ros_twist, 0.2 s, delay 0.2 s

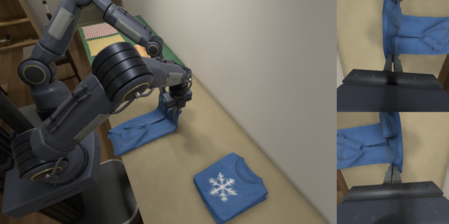R 528 -78 935, 4 15 -99, 100 -1 4, 3. L 527 64 935, 4 -15 -99, -100 1 -4, 4. Base. Camera 270 -571 1559, 27 60 -75, 90 -43 -2

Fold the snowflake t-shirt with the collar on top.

right_twist: {linear: {x: -0.107, y: 0.001, z: 0.041}, angular: {x: 0.01, y: -0.02, z: 0.02}}
right_gripper: {position: 0.001}
left_twist: {linear: {x: -0.108, y: 0.000, z: 0.040}, angular: {x: -0.02, y: -0.02, z: 0.00}}
left_gripper: {position: 0.003}
cmd_vel: {linear: {x: 0.000, y: 0.000}, angular: {z: 0.00}}
